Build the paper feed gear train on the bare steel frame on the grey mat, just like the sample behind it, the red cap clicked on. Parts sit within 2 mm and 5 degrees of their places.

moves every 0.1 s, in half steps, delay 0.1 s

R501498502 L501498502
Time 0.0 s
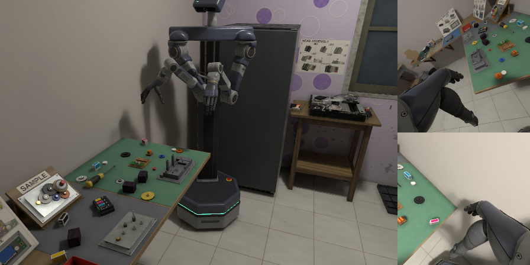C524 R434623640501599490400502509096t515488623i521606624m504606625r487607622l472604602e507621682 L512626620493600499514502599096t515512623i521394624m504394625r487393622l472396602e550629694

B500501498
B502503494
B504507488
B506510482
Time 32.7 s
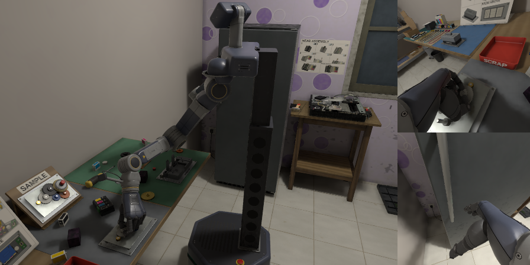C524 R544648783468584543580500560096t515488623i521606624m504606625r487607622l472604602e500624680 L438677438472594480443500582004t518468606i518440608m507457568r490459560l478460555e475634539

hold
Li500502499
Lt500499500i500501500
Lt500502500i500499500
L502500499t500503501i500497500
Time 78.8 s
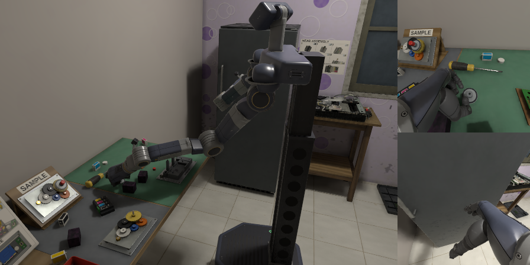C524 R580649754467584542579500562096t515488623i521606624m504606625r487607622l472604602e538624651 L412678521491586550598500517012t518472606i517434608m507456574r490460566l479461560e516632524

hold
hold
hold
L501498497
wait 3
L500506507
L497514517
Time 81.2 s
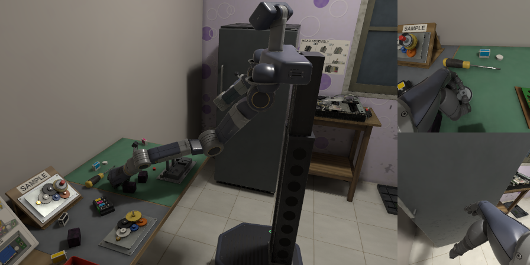C524 R580649754467585542579500562096t515488623i521606624m504606625r487607622l472604602e538624651 L411683525491586549598500518006t518470607i519440608m507456574r490460566l479461560e516632524

Lt500497499i500504499
Lm500500497r500500497
Li500503499m500500497r500500497l500500498
Lt500499499m500500497
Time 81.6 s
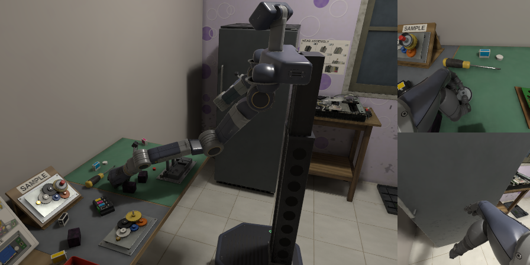C524 R580649754467585542579500562096t515488623i521606624m504606625r487607622l472604602e538624651 L411683525491586549598500518005t518468606i518440608m507456571r491460563l479461557e516632524

L502498499r499499498l500499498
L502496499
L502490499
L501482497
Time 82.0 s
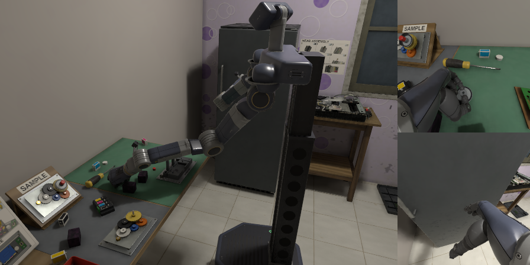C524 R580649754467585542579500562096t515488623i521606624m504606625r487607622l472604602e538624651 L411683525491586549598500518005t518468606i518440608m507456568r490459560l478460555e516632524

L502470499
L502454499
L504434495
L505412490
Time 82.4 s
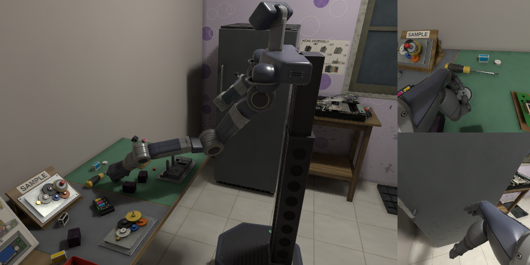C524 R580649754467585542579500562096t515488623i521606624m504606625r487607622l472604602e538624651 L411675525491587549598500518005t518468606i518440608m507456568r490459560l478459555e516632525

L512408475500496500500e490488511
L523420451500488500500e497494509
L533444433502478499500
L540470422502472499500
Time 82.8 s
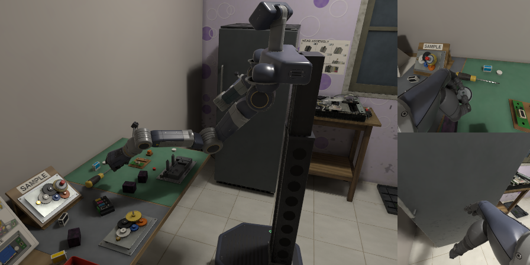C524 R580649754467585542579500562096t515488623i521606624m504606625r487607622l472604602e538624651 L414657518487587548597501524005t518468606i518440608m507456568r490459560l478459555e515631528

L541486416502468499500
L542496415500466500500i501504498m500500499r500499499
L542500415500464500500l500500499
L542500415500464500500
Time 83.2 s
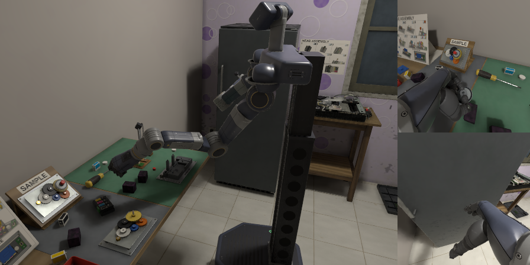C524 R580649754467585542579500562096t515488623i521606624m504606625r487607622l472604602e538624651 L423654500476586544588500548005t518468606i518440608m507456568r490459560l478459555e521635527

L541500413500464500500i500503499
L542500415500466500500t499499500l501500500
L542500415499466498500r500500501
L541500416499466498500m500500501
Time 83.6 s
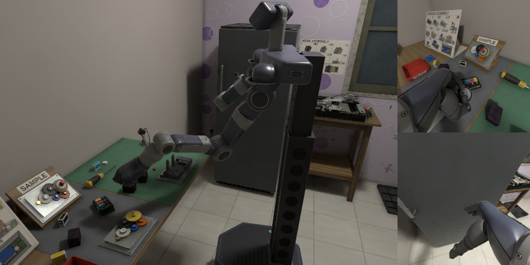C524 R580649754467585542579500562096t515488623i521606624m504606625r487607622l472604602e538624651 L431654481465586536572500569005t518468606i518440608m507456567r490458559l478459554e525639525

L541502416500464500500l500500501e499500498
L541504416500464500500
L537516425500472500500
L531532434500482500500
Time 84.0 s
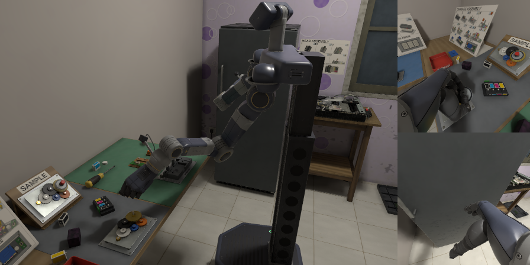C524 R580649754467585542579500562096t515488623i521606624m504606625r487607622l472604602e538624650 L439655462457586526551500586005t517468607i518440608m507456568r490458560l478459555e526639524

L523542454500490500500
L512544478
L504532495
hold
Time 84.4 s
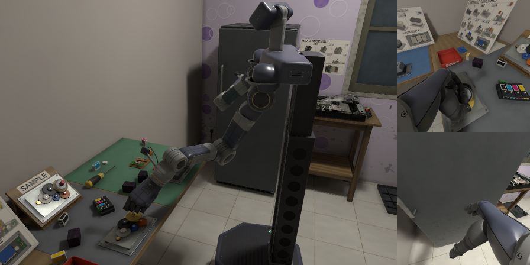C524 R580648754467584542579500562096t515488623i521606624m504606625r487607622l472604602e538624651 L443664454455586523546500589005t517468607i518440608m507456568r490458560l478459555e528641521

hold
L502500499
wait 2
L501502497
L501504497
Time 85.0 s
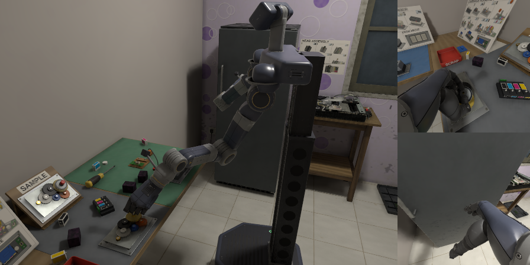C524 R580648754467584542579500562096t515488623i521606624m504606625r487607622l472604602e538624650 L443665455455586523546500589005t517468607i518440608m507456568r490458560l478459555e529641521

L501508497
L502510499
L502512499
L502512499
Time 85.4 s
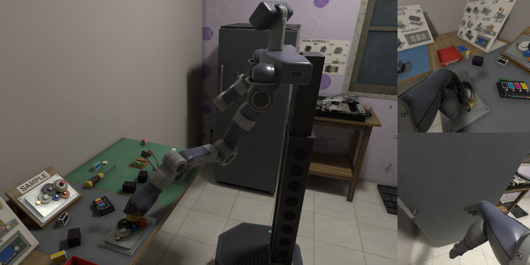C524 R580649754467585542579500562096t515488623i521606624m504606625r487607622l472604602e538624650 L442666454455586523546500589005t517468607i518440608m507456568r490458560l478459555e529642521

L503510498
L503510498
L502510499
L502512499
